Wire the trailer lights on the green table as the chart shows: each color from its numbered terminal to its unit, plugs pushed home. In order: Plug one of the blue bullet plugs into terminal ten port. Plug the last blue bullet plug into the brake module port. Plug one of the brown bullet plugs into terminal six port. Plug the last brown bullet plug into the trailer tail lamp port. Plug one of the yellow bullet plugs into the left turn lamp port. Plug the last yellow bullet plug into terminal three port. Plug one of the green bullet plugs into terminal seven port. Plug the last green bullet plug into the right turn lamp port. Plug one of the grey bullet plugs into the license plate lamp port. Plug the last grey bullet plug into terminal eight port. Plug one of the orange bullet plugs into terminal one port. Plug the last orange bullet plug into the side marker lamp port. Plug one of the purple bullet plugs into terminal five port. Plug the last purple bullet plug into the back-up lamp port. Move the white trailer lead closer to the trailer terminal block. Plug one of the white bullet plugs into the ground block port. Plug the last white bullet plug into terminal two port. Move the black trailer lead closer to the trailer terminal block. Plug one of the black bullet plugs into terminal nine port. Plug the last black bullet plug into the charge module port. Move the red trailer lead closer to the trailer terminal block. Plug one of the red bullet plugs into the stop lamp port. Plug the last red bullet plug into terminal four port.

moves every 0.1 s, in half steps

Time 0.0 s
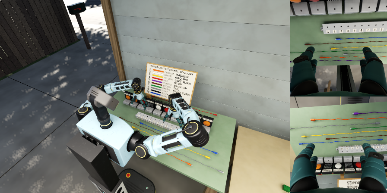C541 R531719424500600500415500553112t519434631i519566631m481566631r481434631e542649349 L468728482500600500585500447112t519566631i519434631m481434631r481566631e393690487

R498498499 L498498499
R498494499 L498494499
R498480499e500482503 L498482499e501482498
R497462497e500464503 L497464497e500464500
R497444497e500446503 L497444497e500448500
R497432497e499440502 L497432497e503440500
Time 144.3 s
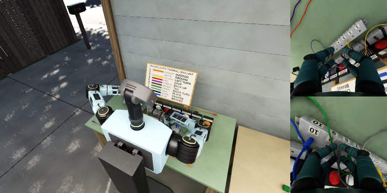C541 R527777465500595532400502493004t519489631i519510631m481511631r481489631e567700386 L474741481520598505473500596019t519517631i519482631m481482631r481518631e393665455

hold
hold
hold
hold
R503506497493500499500
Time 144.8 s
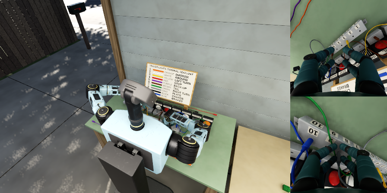C541 R527778465500594533400502493004t519489631i519510631m481511631r481489631e567701386 L474741481520598505473500596019t519517631i519482631m481482631r481518631e393665455

R503506497487500497500
R500504497484500497500
R500504497483500499500
R501506496480500499500
R503510497480502499500r500535477
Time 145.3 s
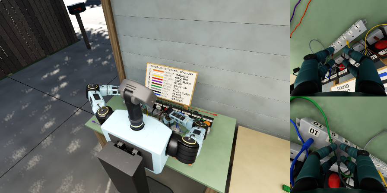C541 R527778465501597524400503493004t519489631i519510631m481511631r481489631e563700389 L474741481520598505473500596019t519517631i519482631m481482631r481518631e393665455

R501512496484500497500
R502514494
R502516494
L501500498
R502516494
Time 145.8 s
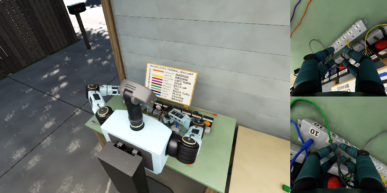C541 R527779465502598519400503493004t519489631i519510631m481511631r481489631e560699391 L474741481520598505473500596019t519517631i519482631m481482631r481518631e394665455

hold
hold
hold
R502502494t500504500i500496500m500483492r500516493
R502496494m500495498r500505498
R502496494t500505500m500498499r500502499
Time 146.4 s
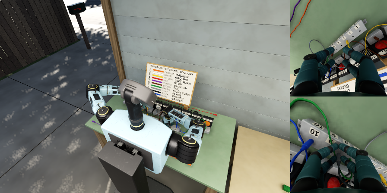C541 R527779465502598518400503493000t519492631i519507631m481512632r481488631e561699391 L474742481520598505473500596019t519517631i519482631m481482631r481518631e393665455

R502496494t500493500i500508500m500503499r500497499
Rt500490500i500511500m500505499r500494499
Rm500506499r500493499
Rm500504500r500494500
Rt500498500i500502500m500502500r500498500
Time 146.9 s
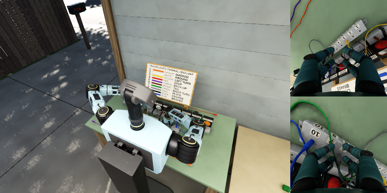C541 R527779464502598517400503493018t519483631i519517631m481518631r481481631e561699391 L474742481520598505473500596019t519517631i519482631m481482631r481518631e393665455

Rr500500501
R501494496 L501500496
R500472490m500499500 L499500489502504507500
R501442483r500501500 L496500479501508514500
R503408477 L494500469503510525500
R507386469497500500500 L495500462503512531500
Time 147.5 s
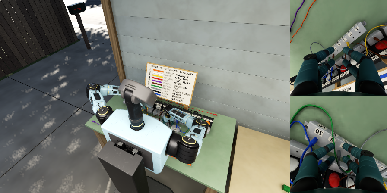C541 R527771462502598518400503493019t519483631i519517631m481517631r481482631e565697390 L473742479514599505476498597019t519517631i519482631m481482631r481518631e395664456

R523386452491496495500 L493500458505514535500
R541402433482490490500 L493500455505516538500
R564428418471484484500 L493502455505516538500e558486524
R577450408465480479500e547460477 L493502455504516539500
R587468403462478477500e543462476 L494502457503516538500
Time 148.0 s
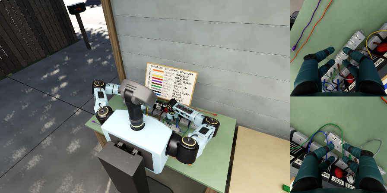C541 R536753449508599507402509485019t519482631i519517631m481517631r481482631e577688385 L471742471490599509488490599019t519517631i519482631m481482631r481518631e405662461

R588478401461476476500 L494502457503516538500
R589484403459476477500 L494502457505516538500
R588488404459476477500 L493504455505516538500
R587490406459478477500 L493504455505516538500
R587492406461478476500 L494504454504516537500
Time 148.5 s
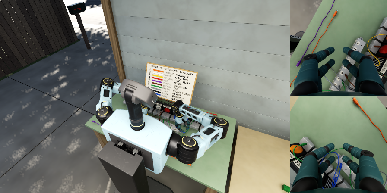C541 R554749430525596484408518465019t519482631i519517631m481517631r481482631e585682378 L469743462465592515503485599019t519517631i519482631m481482631r481518631e419661464

R584494406459476474500e525472476 L494504454504516537500
R584494406461476476500e523452485 L494504454504516537500
R583494408461476476500e520444488 L494504454504516537500
R586494407461478476500e519444487 L493506455504516537500
R586494407461478476500e515456484 L493506455505514538500
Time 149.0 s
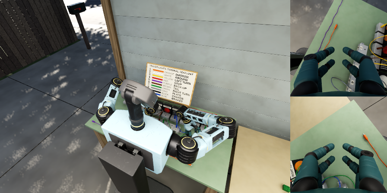C541 R572748410544583465419520445019t519482631i519517631m481517631r481482631e591674373 L467744453444580523518485597019t519517631i519482631m481482631r481518631e435663465

R584496406461478476500 L493508455505514538500
R581498406461478476500 L494508454504516537500e589522479
R581500406461476476500 L495508455504516537500e590512475
R580500405462476474500 L494510454504516537500e596506467
R578502404462476474500 L495510455504516537500e593510462
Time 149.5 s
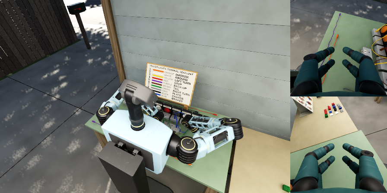C541 R589748391563563455432515428019t519482631i519517631m481517631r481482631e594670367 L466745445428562532532489594019t519517631i519482631m481482631r481518631e453667461

R578504401462476474500 L495512455504516537500e585522458
R575506398461478476500e514512460 L494514457504514537500e583528452
R571512393461478476500 L491520457504514537500e580534446
R561520390464478478500 L493524461504514537500e571542444
R533534393473482483500 L498538470504514529500
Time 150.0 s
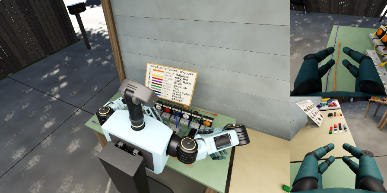C541 R605749370579539452447504415019t519482631i519517631m481517631r481482631e597672359 L465748436418540542544496590019t519517631i519482631m481482631r481518631e470673450

R501546403483488489500 L503550484504510521500
R481548422 L503554497501506511500e513562472
R474540443 L502550507
R481524466498500499500 L501534508
R488512483
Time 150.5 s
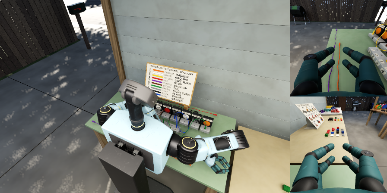C541 R604758355583531454452500412019t519482631i519517631m481517631r481482631e597679357 L466757435417530546548500588019t519517631i519482631m481482631r481518631e474684444

hold
hold
hold
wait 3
R496498502 L494500501
hold
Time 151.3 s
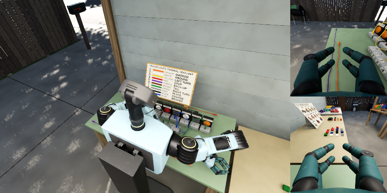C541 R603758355583531454452500413019t519482631i519517631m481517631r481482631e596680357 L466758435417531546549500587019t519517631i519482631m481482631r481518631e474684444

hold
hold
hold
hold
B501506500
B502518500
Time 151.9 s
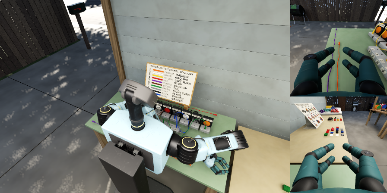C541 R603758355583531454452500413019t519482631i519517631m481517631r481482631e596680357 L465758436417531546549500587019t519517631i519482631m481482631r481518631e473684445

B503533499
R488494506 B504546499
B504556500
B505562500
B506565500
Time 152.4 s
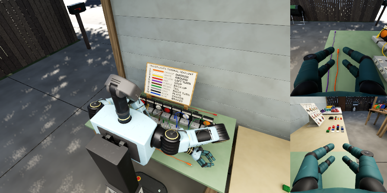C541 R582758369583531454451500413019t519482631i519517631m481517631r481482631e576680371 L445758449417531546549500587019t519517631i519482631m481482631r481518631e453684458

B506564499
B505560499
B504552499
B504542500
B503529500
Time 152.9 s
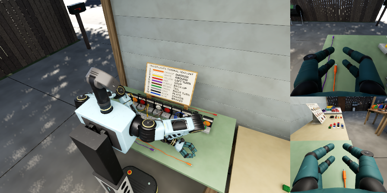C541 R559758384583531454451500413019t519482631i519517631m481517631r481482631e553680386 L421758466417531547549500587019t519517631i519482631m481482631r481518631e430684474

B501514500
hold
hold
hold
hold
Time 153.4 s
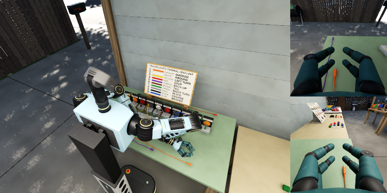C541 R557759385583531454451500413019t519482631i519517631m481517631r481482631e550680388 L420758466417531547549500587019t519517631i519482631m481482631r481518631e427684476

hold
hold
hold
hold
hold
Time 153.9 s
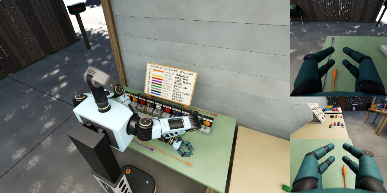C541 R556758386583531454451500413019t519482631i519517631m481517631r481482631e550680388 L419758467417531547549500587019t519517631i519482631m481482631r481518631e427684476

hold
hold
R495520493 L493522497
R493544487 L489546494500502500500
R490574477 L486576489500504500500
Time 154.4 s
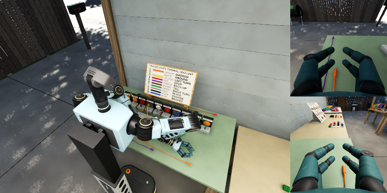C541 R556761385583531454451500413019t519482631i519517631m481517631r481482631e549682389 L418761467417531547549500587019t519517631i519482631m481482631r481518631e427686475

R487590474500498500500 L484592487500506500500e487580466
R487598474 L482600488498506499500e479588462
R488592477 L483594489e469588462
R491576485 L487580494500504497500e469574465
R494560492e474544500 L491562495e473560470
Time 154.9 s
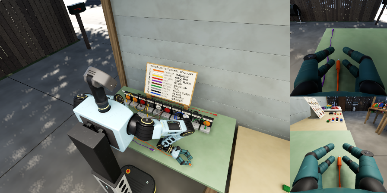C541 R555779380584530454452500412019t519482631i519517631m481517631r481482631e542696393 L416780465418530549551500586019t519517631i519482631m481482631r481518631e424703467

R495542496e484532492 L494544498e482540478
R497528497e490524487 L498528499
R498514499 L498516499
hold
Rt500505500i500495500m500496500r500505500 L498506499t500495500i500504500m500504500r500496500
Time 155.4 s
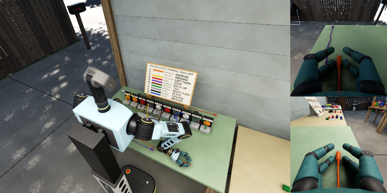C541 R554785380584530454452500412019t519482631i519517631m481517631r481482631e540701391 L415785464419530550552500585019t519517631i519482631m481483631r481518631e422708463

hold
Rt500505500m500496500 Lt500495500i500504500m500504500
Rt500504500i500495500m500495500r500507499 Lt500496500i500504500m500505500r500495500
Rm500494500r500507499 Li500504500m500506500r500494500
hold
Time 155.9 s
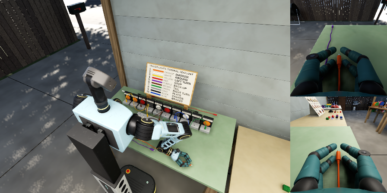C541 R554785380583530454452500412006t519489631i519511631m481516632r481486632e540701391 L416785464419530550552500585007t519511631i519488631m481483632r481518632e422708463

Rt500503499i500497499m500495498r500505498 Lm500502499r500493499
Rt500506498i500492497m500490496r500509497 Lt500497499i500504498m500508497r500492497
Rt500500501i500500501m500494499r500502500 Lt500493497i500509496m500513495r500487495
Rt500498501i500502501m500493499r500502500 Lt500492496i500512494m500517493r500484493
Rm500492499 Li500510496
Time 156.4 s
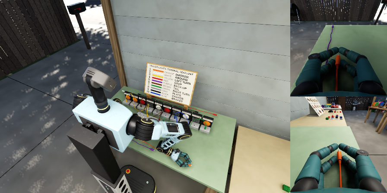C541 R554785380583530454452500412001t519491631i519508631m481515632r481489631e540701391 L415785464419530550552500585000t519506629i519494629m481485631r481510630e422708463

Rm500491498 Lt500497499i500504499m500511496r500494498
Rm500490498 Lt500500501i500499501m500507498r500499500
R502498501m500489498r500503500 L500502503t500501501
R502494501m500489497r500503499 L500496503
R502484501m500489497r500504499 L500486503t500503501i500497501m500506500r500500501
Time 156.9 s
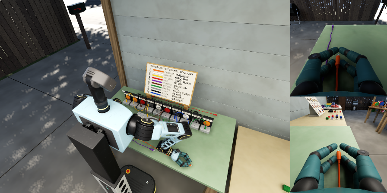C541 R554785380583531454452500412004t519490631i519510631m481512633r481487632e540700391 L415785464419531549552501585000t519507630i519493630m481485631r481511630e422708464

R502476501m500490496 L499478502m500507500r500499501
R497478500m500490496r500507498
Rr500508497 L496488499i500499501m500506499
Rm500491496 Lm500506498r500495499
R498498499r500509497 Lm500506498
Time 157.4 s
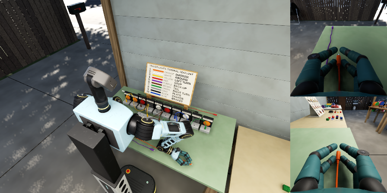C541 R554782380583531454452500412004t519490631i519510631m481511632r481486633e542698390 L416782465419531550552500585004t519510631i519490631m481488632r481514632e421706466

Rm500491495r500510496 Lm500507497r500494498
Rr500511496 Lr500493498
Rr500512495
Rr500512495 Lm500507497r500492497
Rm500490496r500512495 Lm500508497
